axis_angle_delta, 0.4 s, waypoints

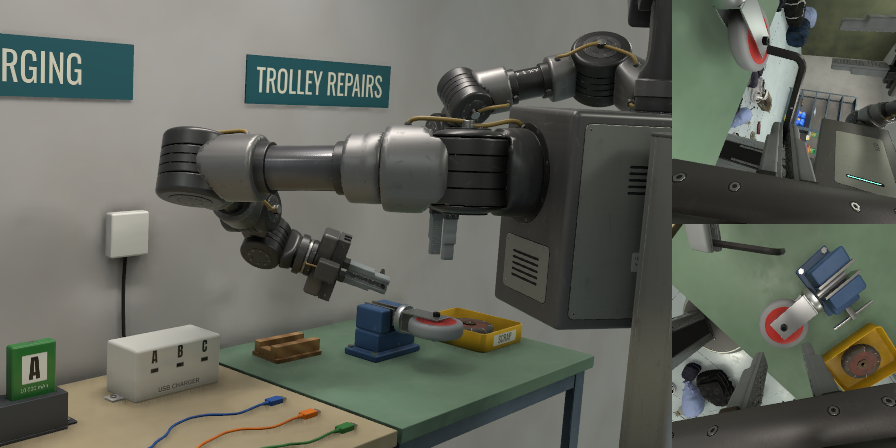R 492 107 1071, 1 0 -100, 100 7 1, 40. L 431 238 1025, -30 -91 -29, -23 -23 95, 6. Base. Camera -1017 755 1352, 95 -28 -15, -28 -96 6

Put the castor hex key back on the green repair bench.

right position: 0.0 0.0 0.0; rotation: 0.37 0.36 -0.85 0.1
left position: 10.5 1.2 -0.7; rotation: 0.81 -0.54 -0.22 28.5; gripper: 0.0
base: 0.0 0.0 0.0
